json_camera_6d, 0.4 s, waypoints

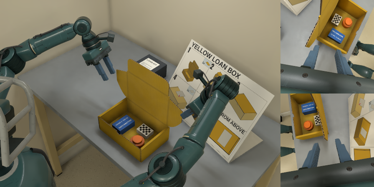R 166 62 1118, -38 38 84, 70 -48 53, 40. L -124 -76 1275, 41 82 39, -47 56 -68, 40. Base. Camera 1006, 0 -74 -67
{"right": {"position": [0.166, 0.062, 1.118], "rotation": [-0.602, -0.795, 0.083, 0.701, -0.475, 0.531], "gripper": 0.040}, "left": {"position": [-0.124, -0.076, 1.275], "rotation": [0.783, -0.098, -0.615, -0.468, 0.559, -0.685], "gripper": 0.040}, "base": [0.000, 0.000, 0.000]}

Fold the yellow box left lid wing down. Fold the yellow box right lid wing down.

{"right": {"position": [0.167, 0.062, 1.118], "rotation": [-0.601, -0.796, 0.079, 0.701, -0.476, 0.531], "gripper": 0.040}, "left": {"position": [-0.127, -0.115, 1.300], "rotation": [0.630, -0.001, -0.777, -0.678, 0.486, -0.551], "gripper": 0.040}, "base": [0.000, 0.000, 0.000]}
